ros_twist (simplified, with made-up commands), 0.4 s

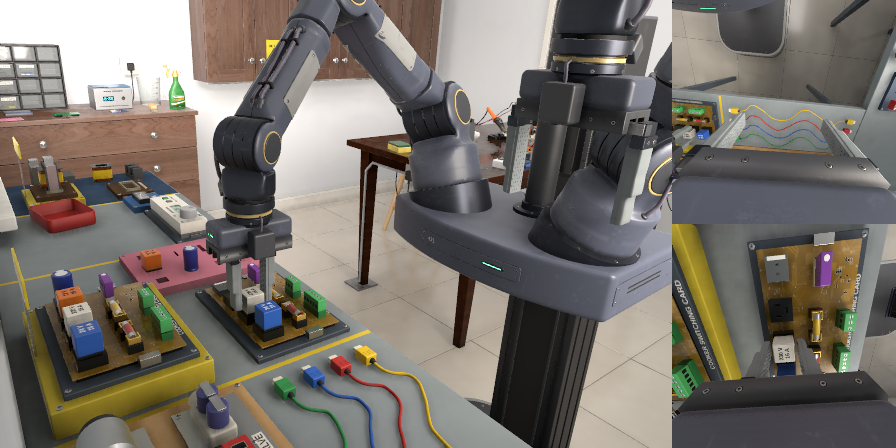R 549 -80 52, 1 0 -100, -100 2 -1, 37. L 361 256 265, 0 0 -100, 0 100 0, 110. Base. Camera 855 522 414, -57 -75 -35, -80 60 3

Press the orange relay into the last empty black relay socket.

right_twist: {linear: {x: 0.001, y: -0.002, z: 0.037}, angular: {x: 0.00, y: 0.00, z: 0.00}}
right_gripper: {position: 0.042}
left_twist: {linear: {x: 0.000, y: 0.000, z: 0.000}, angular: {x: 0.00, y: 0.00, z: 0.00}}
left_gripper: {position: 0.110}
cmd_vel: {linear: {x: 0.000, y: 0.000}, angular: {z: 0.000}}
